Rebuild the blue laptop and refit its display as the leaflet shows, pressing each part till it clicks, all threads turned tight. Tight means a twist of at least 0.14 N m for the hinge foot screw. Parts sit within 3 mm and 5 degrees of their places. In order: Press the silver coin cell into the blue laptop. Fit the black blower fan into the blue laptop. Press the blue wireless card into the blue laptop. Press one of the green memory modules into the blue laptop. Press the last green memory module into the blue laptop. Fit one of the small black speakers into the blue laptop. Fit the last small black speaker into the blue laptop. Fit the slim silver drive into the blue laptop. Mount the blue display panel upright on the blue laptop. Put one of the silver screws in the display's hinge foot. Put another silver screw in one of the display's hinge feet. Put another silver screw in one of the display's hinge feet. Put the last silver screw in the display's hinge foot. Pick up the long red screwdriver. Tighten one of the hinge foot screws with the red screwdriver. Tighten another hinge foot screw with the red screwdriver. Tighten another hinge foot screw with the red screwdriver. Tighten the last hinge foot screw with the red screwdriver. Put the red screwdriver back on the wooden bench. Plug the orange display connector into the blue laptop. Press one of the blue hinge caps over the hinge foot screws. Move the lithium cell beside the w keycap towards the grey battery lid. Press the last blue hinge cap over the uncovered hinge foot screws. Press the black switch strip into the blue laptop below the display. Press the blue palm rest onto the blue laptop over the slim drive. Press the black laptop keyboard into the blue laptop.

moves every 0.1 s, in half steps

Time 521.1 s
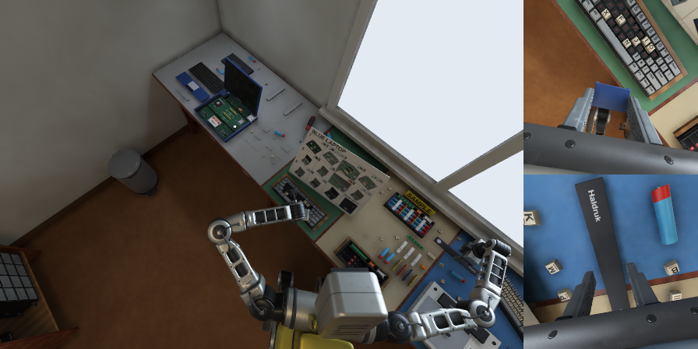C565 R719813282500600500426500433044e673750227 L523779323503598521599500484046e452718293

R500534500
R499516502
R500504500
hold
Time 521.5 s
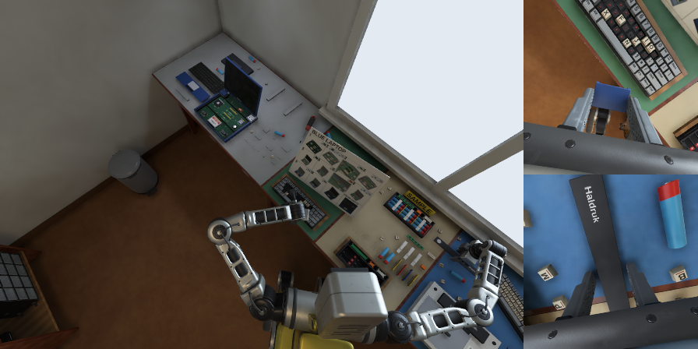C565 R719816282500600500426500433044e673751228 L523779323503598521599500484046e452718293

R500500500500500500460
R500500500500500500460
R500500500500500500469
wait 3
R500482500
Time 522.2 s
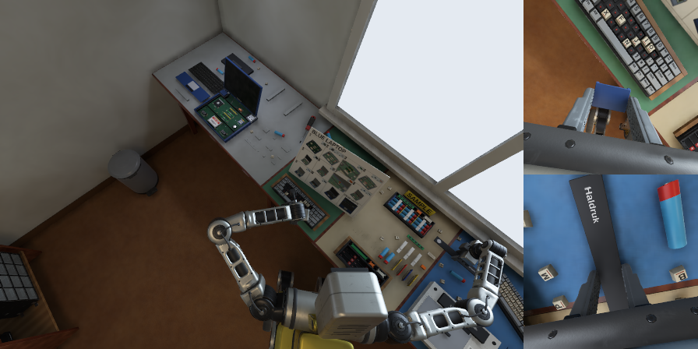C565 R719816282500600500426500433031e673751228 L523779323503598521599500484046e452718293

R499460502
R494436501
R488426503500498500500
R476440504500482500500
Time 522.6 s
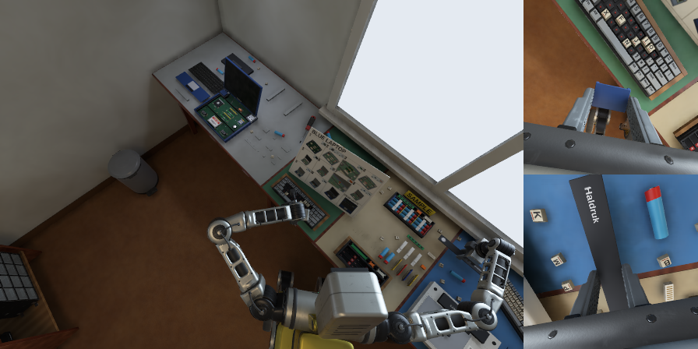C565 R718807282500600500426500433031e674748225 L523779323503598521599500484046e452718293

R464464507499462502500
R448480510498446503500
R435484514499438502500
R426484515497434500500
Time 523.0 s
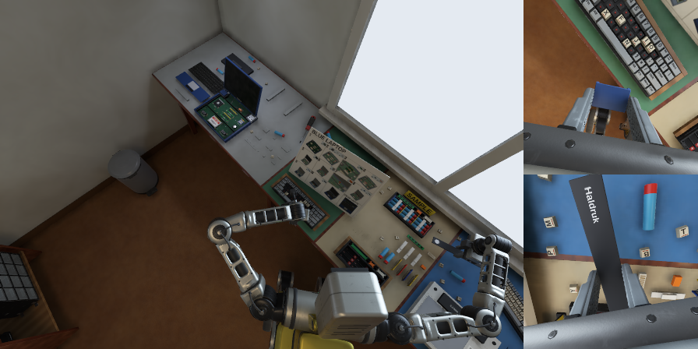C565 R707798285500600499455499411031e674747221 L523779323503598521599500484046e452718293

R425484514496432502500
R425486514496432502500e501492493
R426486515499432502500e501492498
R425486517499432502500e500496503
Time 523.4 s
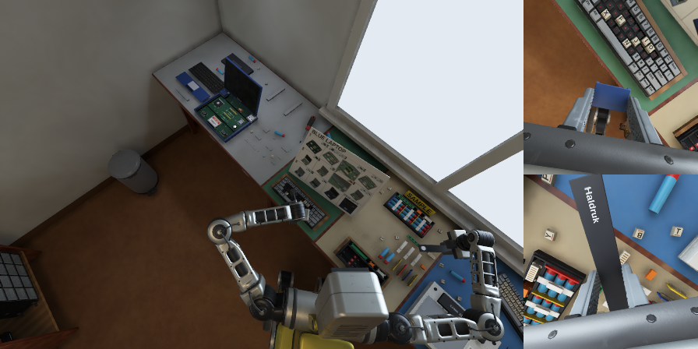C565 R691795288501600497504497400031e674746219 L523778323503598521599500484046e452717293

R425488517497432500500e501500508
R426486515497434500500e500498513
R426486515497434500500e500498516
R425486517497432500500e499498520
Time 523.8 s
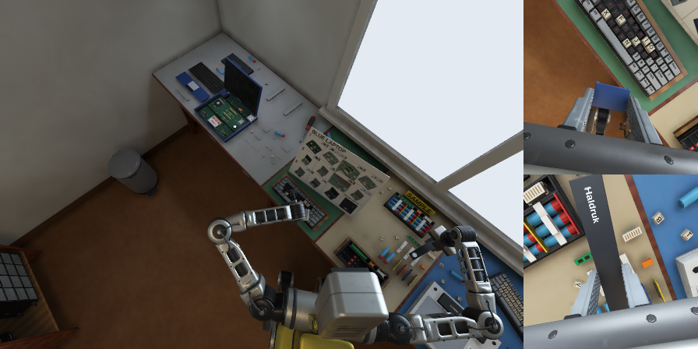C565 R675792291503600496551495414031e674746222 L523778323503598521599500484046e452717293

R425486517498432499500e498496522 Le501500498
R426486515498432499500
R426486515498434499500
R427488518498434499500
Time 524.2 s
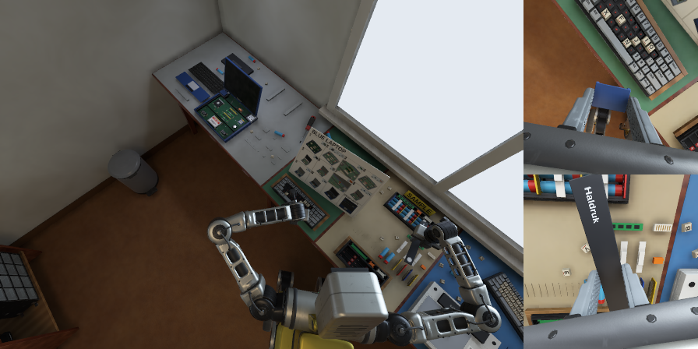C565 R659789294506600497587493450031e673745227 L523779323503598521599500484046e452717293

R427492518498432499500
R425498517500432497500
R425500517500434497500
R425504520500434497500e489494540
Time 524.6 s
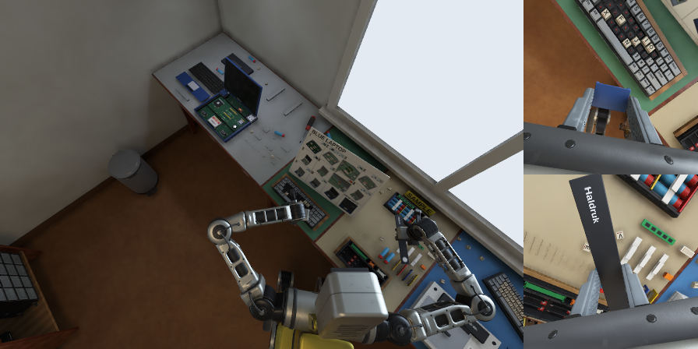C565 R643788298509600500600491498031e672745235 L523779323503598521599500484046e452717293

R425506520500432500500
R425508520501432498500
R427510518501432498500
R424512518501432498500
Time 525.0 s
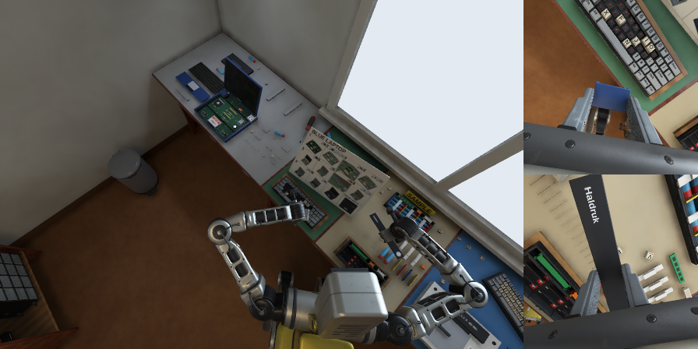C565 R627790302510599505588489547031e669745245 L523779323503598521599500484046e452717293

R423512520501434498500
R425510520501434498500
R427510518503434500500
R431510516503440500500e476500542
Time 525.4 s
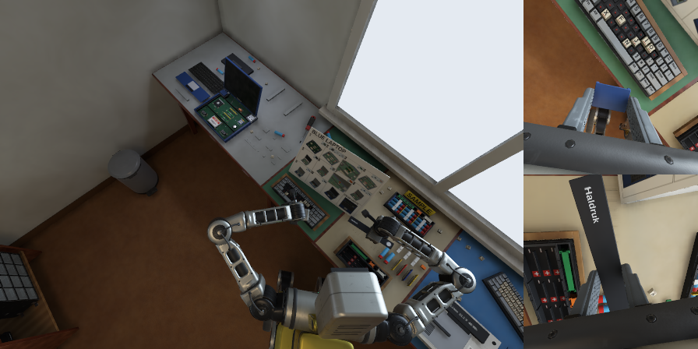C565 R611792306507599510554488583031e663746255 L523779323503598521599500484046e452717293

R439508515503446500500e474494536
R452506513503456500500e479498529
R461506510502466501500
R472504506500476500500
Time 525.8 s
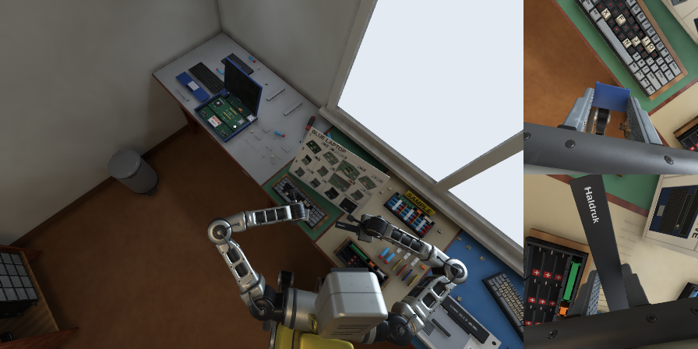C565 R601794308504599513526486596031e659746262 L523779323503598521599500484046e452717293

R481502505500484500500
R490502503500492500500
hold
hold
hold
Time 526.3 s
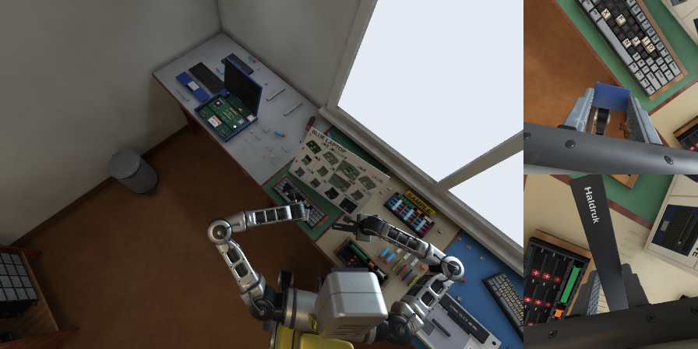C565 R597794309502599514516486598031e657746264 L523779323503598521599500484046e452717293

B499500502
B496500509
B491500519
B487500529
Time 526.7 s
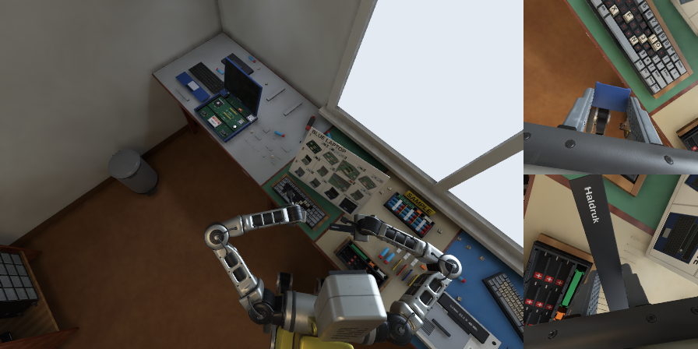C565 R593794309502599514512486598031e656746265 L519779320502598521599500488046e450717289

R498498499 B483499539
L498500499 B479499548
B475499556
R497498500 B472499563
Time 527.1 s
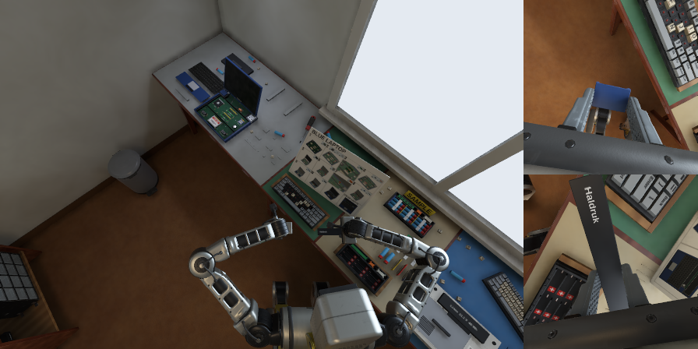C565 R580794307500599514500486599031e647746272 L505779308500598521600500500046e439717267

B469498570
B467497575
B466497578
L498500499 B465497580
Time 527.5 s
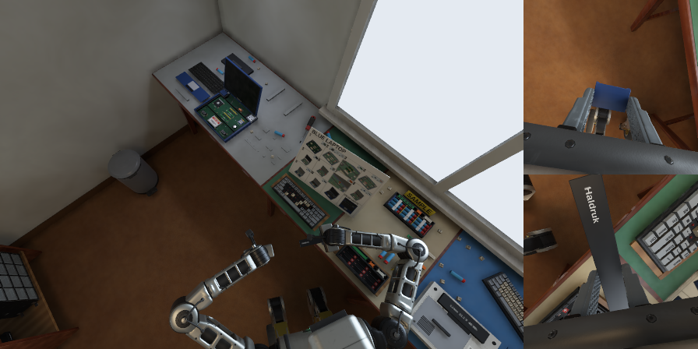C565 R555794297497599513475486596031e630746279 L482779280495598520597500525046e430717229

B465498581
B465498581
B465497580
B466497577
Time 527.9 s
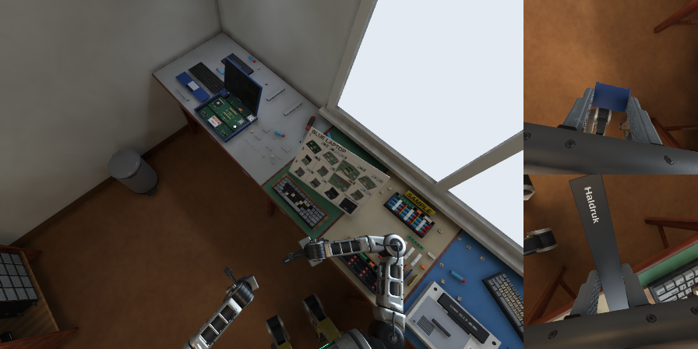C565 R534794282494599512453486587031e611746283 L467779248490598518588500547046e428717186

B468498573
B470498568
L502500501 B473498561
B477499554
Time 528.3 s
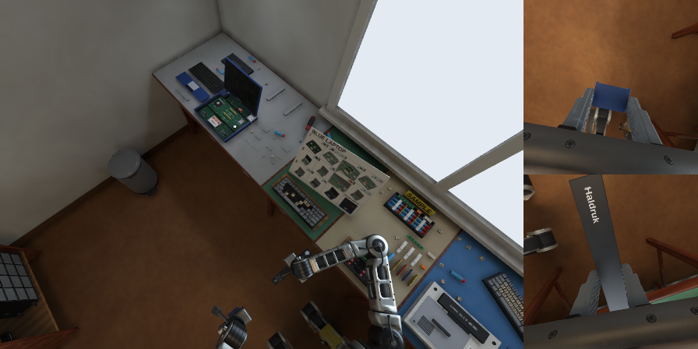C565 R520794267491599511437486576031e595746283 L461778220487598516577500564046e436717150

L500500503 B481499546
B484500537
R502500501 B488500526
L502500501 B492500516
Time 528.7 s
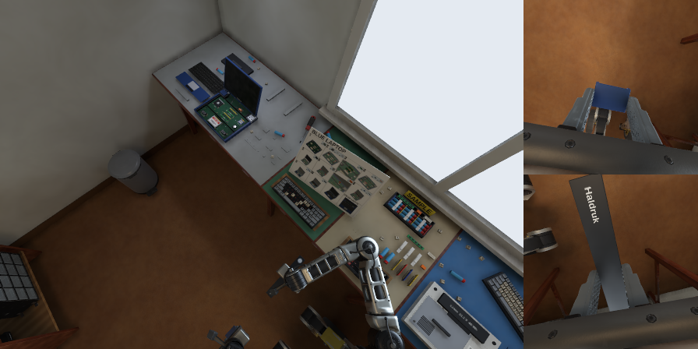C565 R514794258490599510430486570031e586746281 L460778206485598515570500571046e443717131

R502502501 B497500507
L500500503 B502500501
B507500499
B511500500
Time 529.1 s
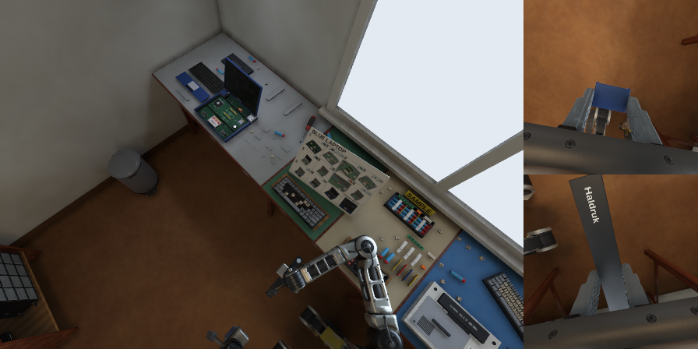C565 R512794259490599510429486569031e584746282 L459778206485598515570500571046e443717131

B516500500
B520500500
B525500500
B529500501
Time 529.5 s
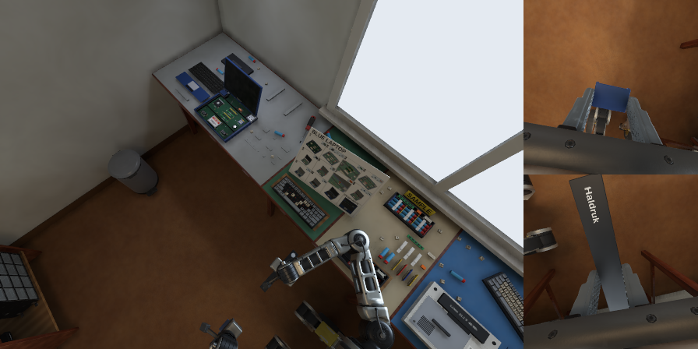C565 R507794264490599510429486569031e578746288 L453778212485598515570500571046e437717136

B533500501
B537500500
B541500500
B545500500
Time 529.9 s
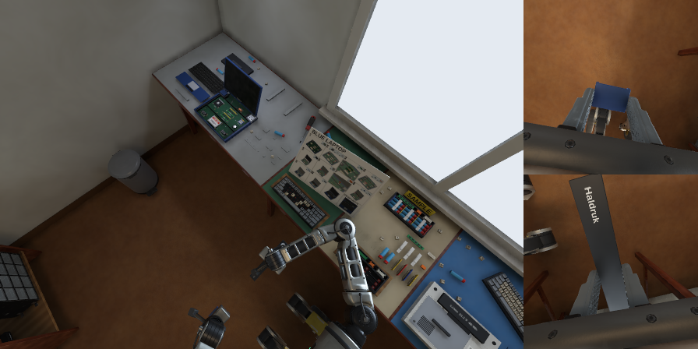C565 R494794277490599510429486569031e567746299 L441778224485598515570500572046e426717147

B549500500
B552500500
B556500500
B559500500
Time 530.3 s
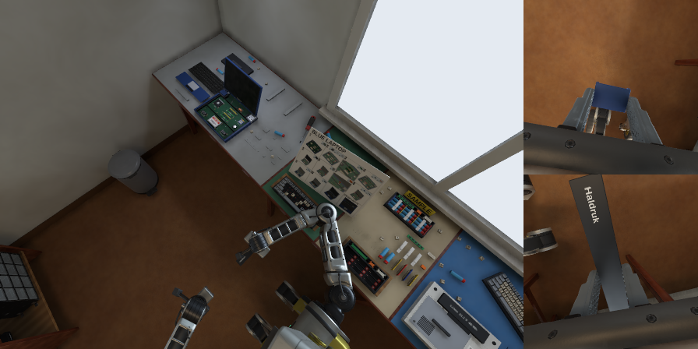C565 R478794293490599510429486569031e551746314 L424778240485598515570500572046e410717163

B562500500
B564500500
B566500500
B568500501
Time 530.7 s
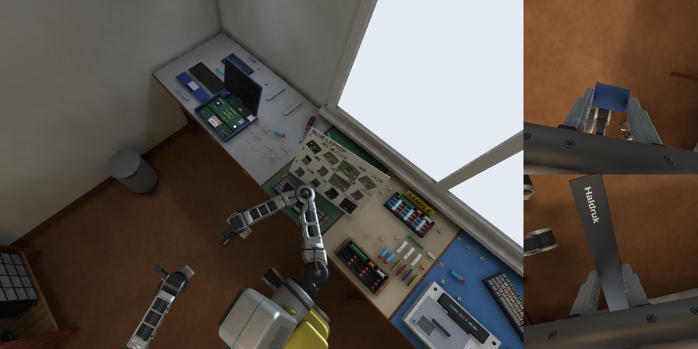C565 R460794310490599510429486569031e532746333 L407778258485598515570500572046e391717182

B571500501
B572500500
B574500500
B575500500
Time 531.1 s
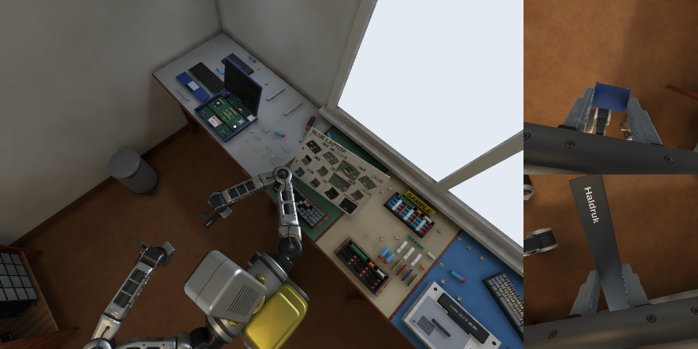C565 R438794332490599510429486569031e510746355 L385778279485598514570500572046e369717204

B576500500
B576500500
B576500500
B576500500
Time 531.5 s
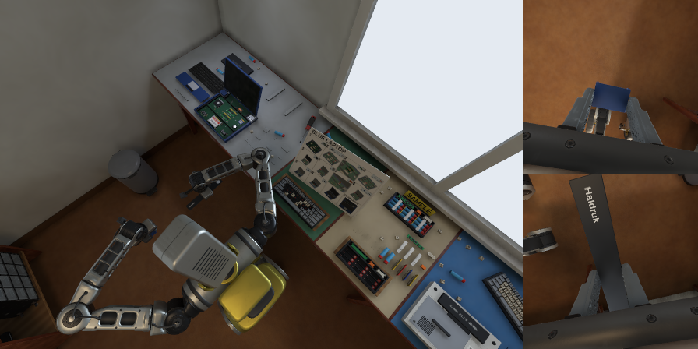C565 R415794355490599510429486569031e486746378 L362778302485598514570500572046e345717227

B576500500
B575500501
B575500501
B574500500
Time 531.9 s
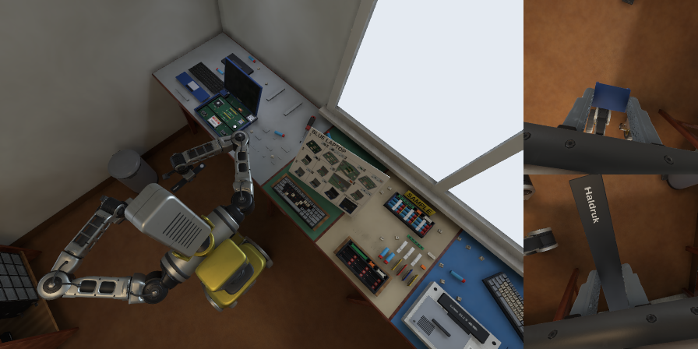C565 R389794381490599510429486569031e463746401 L336778328485598514570500572046e322717249

B572500500
B570500500
B568500500
B566500500
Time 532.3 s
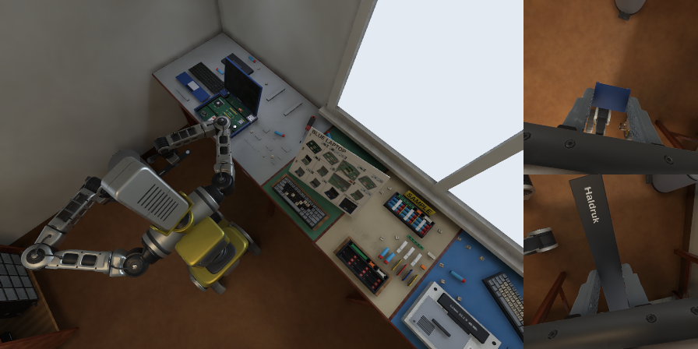C565 R367794402490599509429486569031e441746423 L314779349485598514570500572046e301717271

B564500500
B562500500
B559500500
B555500501
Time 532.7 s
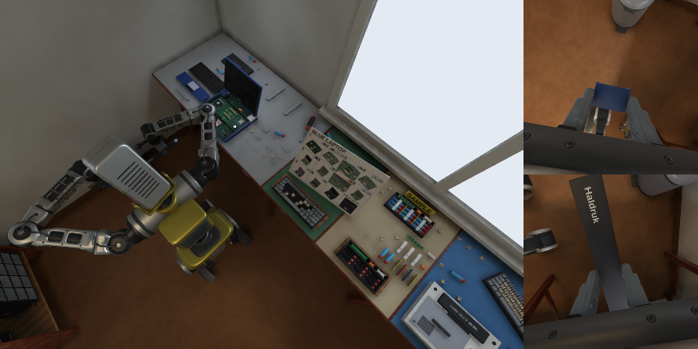C565 R349794420490599509429486569031e422746441 L295779367485598514570500572046e282717290

B551500501
B548500500
B545500500
B541500500
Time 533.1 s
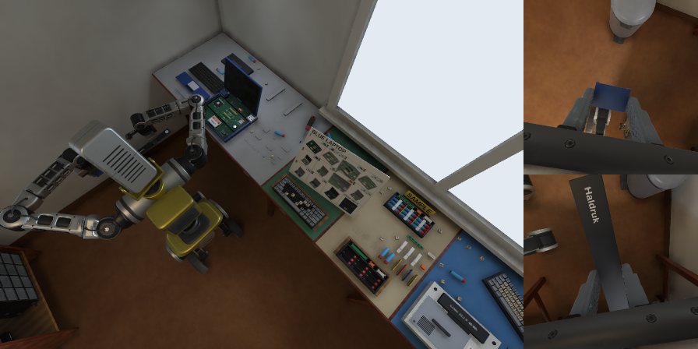C565 R336794433490599509429486569031e407746456 L283779380485598514570500572046e267717304

B537500500
B533500500
B529500500
B524500500
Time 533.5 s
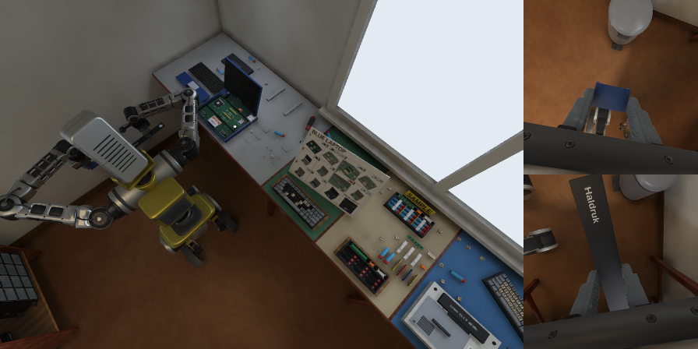C565 R325794443490599509429486569031e397746466 L272779390485598514570500572046e256717314

B520500500
B515500500
B511500500
B506500500
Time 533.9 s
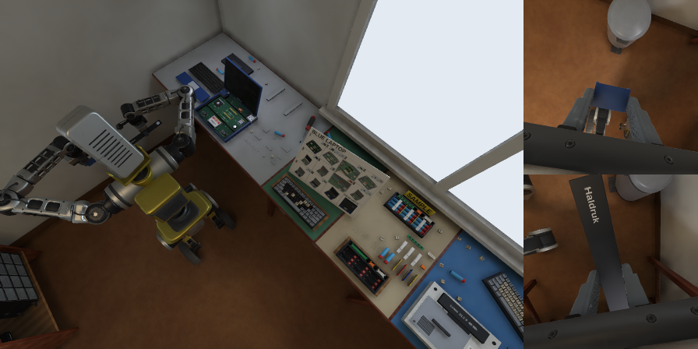C565 R320794448490599509429486569031e392746471 L267779395485598514570500572046e251717319

hold
hold
hold
B501500498
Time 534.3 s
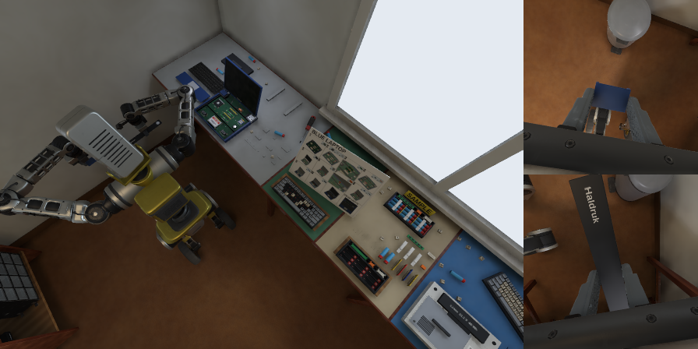C565 R320794448490599510429486569031e392746472 L267778395485598514570500572046e251717320

B503500492
B506500485
B508500478
B510500472
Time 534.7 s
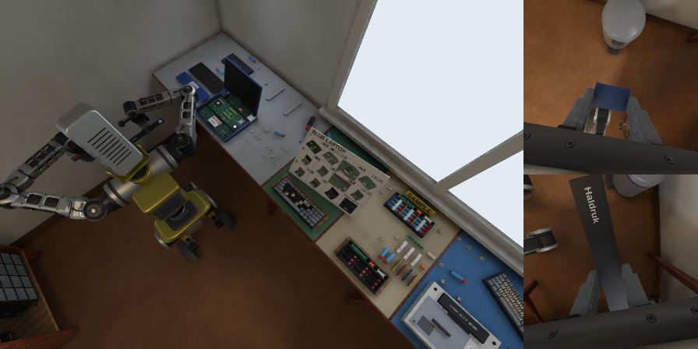C565 R323794452491599510432486572031e395746472 L267779402486598515573500568046e248717326

R502500501 L502500501 B512500466
B514499460
B516499454
B517499448
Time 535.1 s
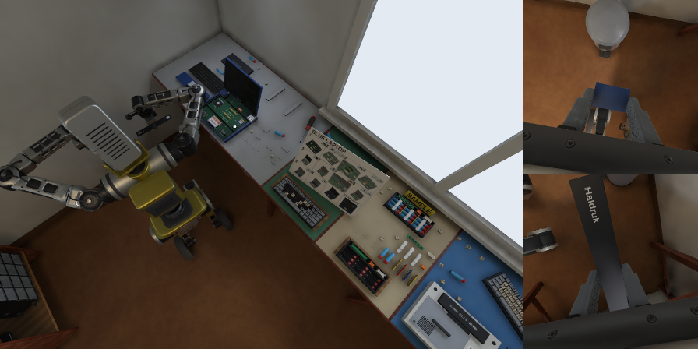C565 R333794462492599511442486580031e405746472 L271778419488598517581500559046e243717344

B519499443
B521499438
L500500503 B523499433
B524498429
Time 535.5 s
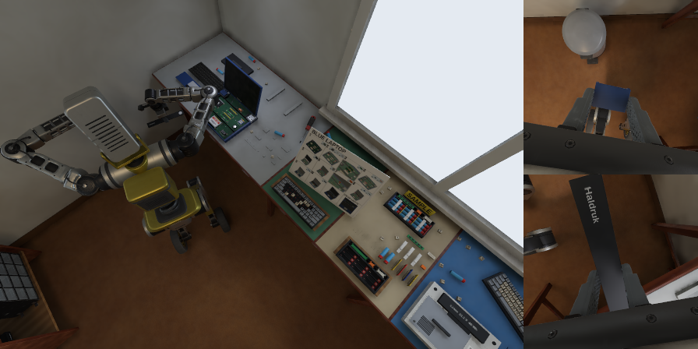C565 R349794473494599512458486590031e422746470 L280779443491598519591500542046e238717374

B525498426
R503500500 B526498423
B528498420
B528498417
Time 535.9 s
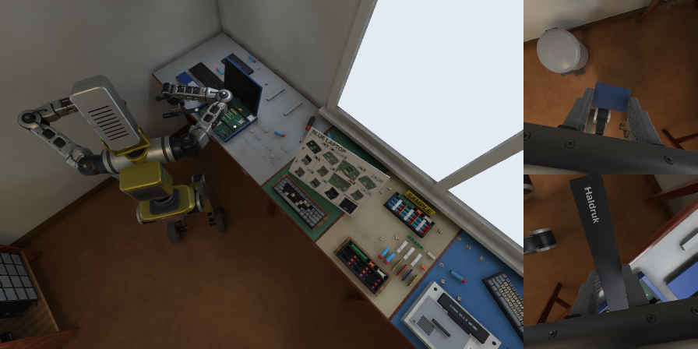C565 R368794482497599513477486596031e441746463 L295778467495598520597500523046e240717412

B529498415
B529498415
B529498414
B529497414
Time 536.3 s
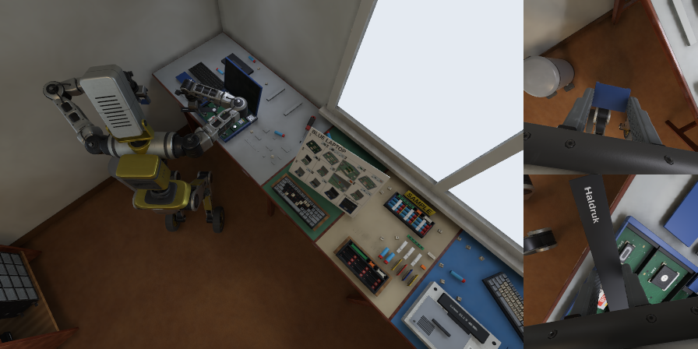C565 R394794487500599514502486599031e460746451 L319779491500598521600500498046e253717452

B529497414
B529498415
B528498417
B528498419
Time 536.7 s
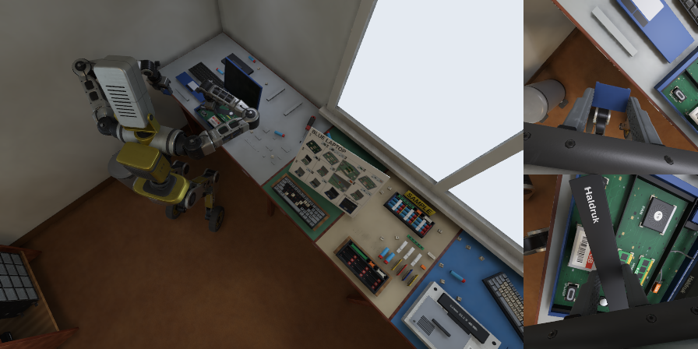C565 R423794485504599513530486594031e475746434 L353779510506598520595500469046e275717487

B527498421
B526498424
B524498428
B523499432
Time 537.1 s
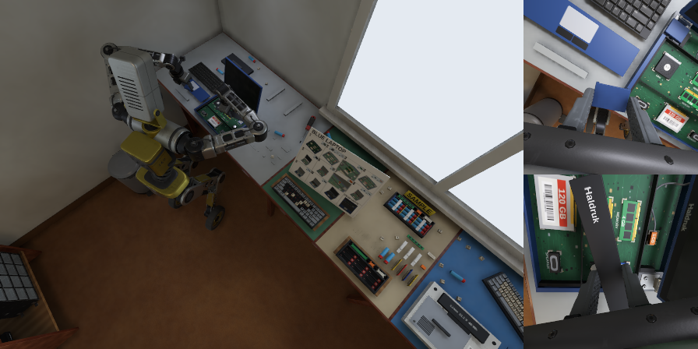C565 R446794478507599512550486585031e484746416 L382779518510598518586500449046e302717513

B522499436
R499500502 B520499441
B518499446
B516499451
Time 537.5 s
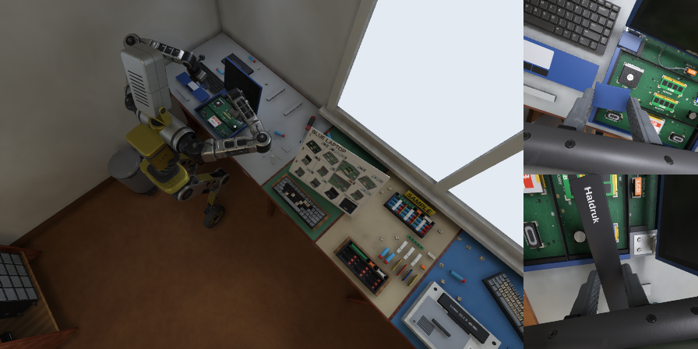C565 R461794469509599511564486575031e489746401 L405779519513598516576500435046e326717529

B515499457
B513500463
L497500500 B511500469
B508500476
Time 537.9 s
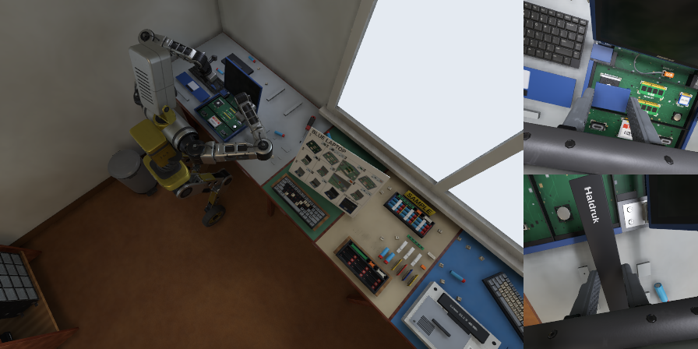C565 R469794463510599510571486569031e490746391 L418779518515598514569500428046e344717537

B506500483
R499500502 B503500489
hold
hold
